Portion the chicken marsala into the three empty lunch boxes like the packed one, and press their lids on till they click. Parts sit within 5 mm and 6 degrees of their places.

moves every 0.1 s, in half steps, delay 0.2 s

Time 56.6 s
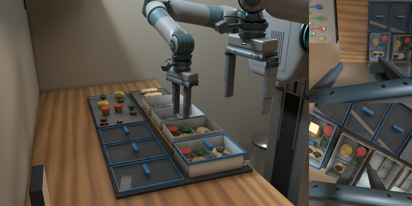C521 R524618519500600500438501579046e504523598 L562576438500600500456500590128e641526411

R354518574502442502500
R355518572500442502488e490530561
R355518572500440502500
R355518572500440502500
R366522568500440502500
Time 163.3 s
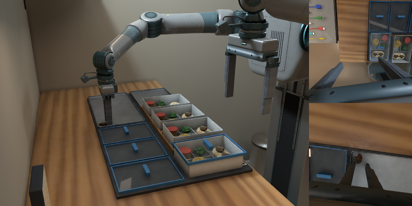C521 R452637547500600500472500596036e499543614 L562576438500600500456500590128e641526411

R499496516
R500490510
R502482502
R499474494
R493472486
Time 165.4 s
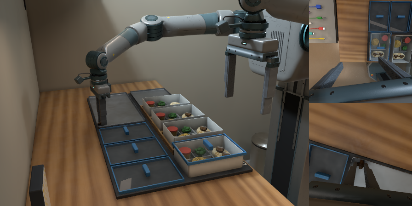C521 R446637545500600500456500590026e500546607 L562576438500600500456500590128e641526411

hold
R504484501
R505468503
R524446513500490502500
R549434528500476500500
R586436548500460500500
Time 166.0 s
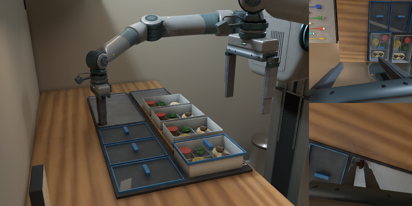C521 R446636545500600500455500590026e500546608 L562576438500600500456500590128e641526411

R615446564500448500500
R638460575500440500500e506450630
R649470581500436498500e512456623
R654476585501432496500e517464618
R658480584501432496500e520472610
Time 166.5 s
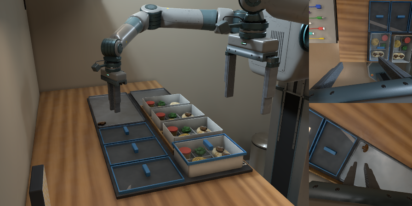C521 R462625553499600500434499575026e499535627 L562576438500600500456500590128e641526411

R658482585501432496500
R658482585500432498500
R658482585500430498500
R658482584501430496500e528492583
R649486580501430496500e527494569
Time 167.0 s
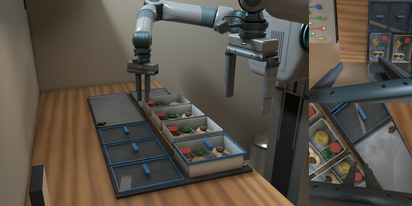C521 R492621569499600500408499539026e503528650 L562576438500600500456500590128e641526411

R636494573501432496500e523500556
R612506560500442498500e517506544
R586518546500452498500
R555518530500468498500
hold
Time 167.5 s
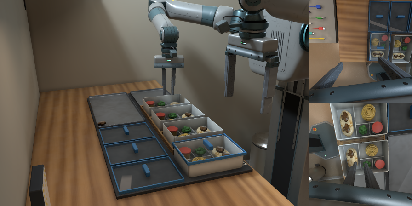C521 R519619584499600499400499494026e509527665 L562576438500600500456500590128e641526411

hold
hold
hold
hold
R485492493502510500508
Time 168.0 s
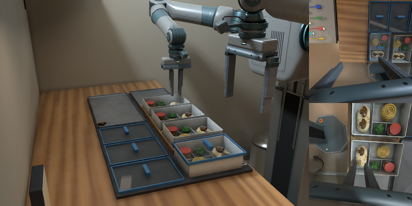C521 R526621587500600499402500480026e510529667 L562576438500600500456500590128e641526411

R465486481502522500500
R437486467500536500500
R415492454500548500500e485494464
R393498443500554500500e480496449
R377504434500558500500e475498432
R365506430500560502500e474506427
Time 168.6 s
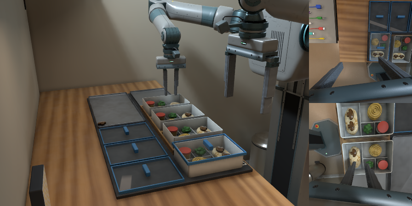C521 R518620583500600500400500495034e508528664 L562576438500600500456500590128e641526411

R360510426500560502500e474508419
R360510426500560502500
R358510424500560502500
R358510424499560504500
R358512424499560504500
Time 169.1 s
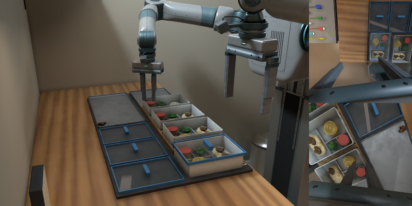C521 R492622569501600501406501535034e503529649 L562576438500600500456500590128e641526411

R360512426499558504500
R362514427499558504500e489534373
R371520431497558504500e494538370
R384528439497558504500
R412538453499552504500
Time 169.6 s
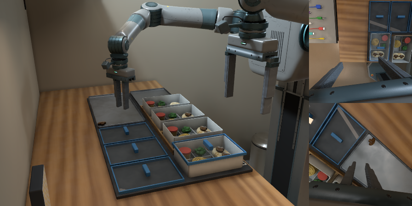C521 R464624554501600501428500569034e499534628 L562576438500600500456500590128e641526411

R439542469499540504500
R467534483500526502500
hold
hold
hold
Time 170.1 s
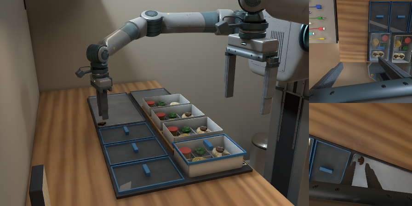C521 R447631545501600500454500589034e500542609 L562576438500600500456500590128e641526411

R502498502500500502500
R502498502
hold
R502500502
R502508502
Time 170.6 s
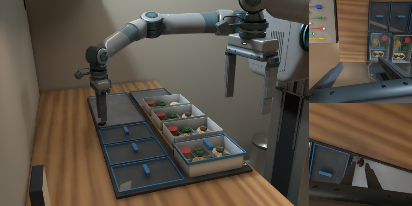C521 R446632545500600500456500590034e500543608 L562576438500600500456500590128e641526411

R502520502
R502528502
R502530502
R502522502
hold
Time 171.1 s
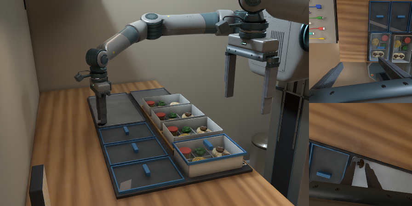C521 R446635545500600500456500590034e500544608 L562576438500600500456500590128e641526411

hold
R502500502500498500491
hold
hold
hold
